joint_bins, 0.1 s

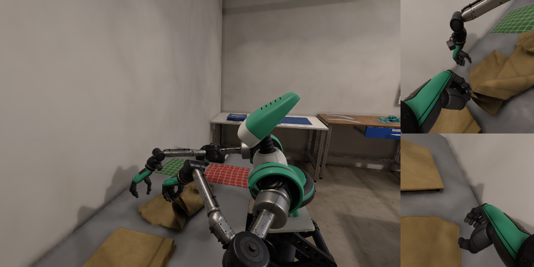R joints 94 3 -67 51 63 -65 10, 695 68 90, -1 0 -100, 82 58 -1, 40, tips 15 19 124, 21 74 125, 4 75 125, -12 75 122, -27 77 109. L joints 81 73 -49 133 76 -73 33, 472 179 171, 9 -4 -100, -90 43 -9, 0, tips 16 -50 121, 22 -61 126, 5 -48 123, -12 -50 122, -27 -52 109. Torso joints 161. Base. Camera 208 884 681, 20 -94 -29, -98 -20 -1

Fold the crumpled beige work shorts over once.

128 127 128 127 128 128 128 107 128 128 128 128 128 128 128 128 128 128 128 128 128 128 128 128 128 128 128 128 128 128 0 128 128 128 128 128 128 128 128 128 128 128 128 128 128 128 128 128 128 128
